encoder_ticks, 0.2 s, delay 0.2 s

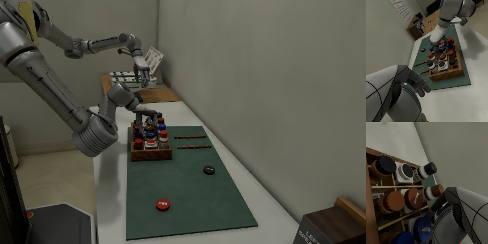R joints 35 25 -73 108 -4 -89 52, 548 -57 89, 16 -39 -91, 92 39 0, 32, tips 13 16 134, 16 80 135, 7 48 68, -11 47 60. L joints 24 56 -19 110 84 -75 -34, 573 310 211, 0 0 -100, -34 94 0, 60, tips 12 -13 134, 26 -89 136, 7 -89 135, -11 -44 71. Torso joints 818. Base. Camera 310 -1050 636, 33 84 -43, 94 -34 7
2442,2336,1213,3272,1998,1031,2637,32,13,16,134,16,80,135,7,48,68,-11,47,60,2322,2680,1830,3305,3001,1191,1666,60,12,-13,134,26,-89,136,7,-89,135,-11,-44,71,818,0,0,2048

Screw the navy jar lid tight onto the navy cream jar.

2467,2415,1182,3332,2037,1161,2547,33,12,16,134,16,85,135,7,47,79,-11,44,70,2323,2680,1829,3305,3000,1191,1667,60,13,-13,134,26,-89,135,7,-89,135,-11,-44,72,818,0,0,2048
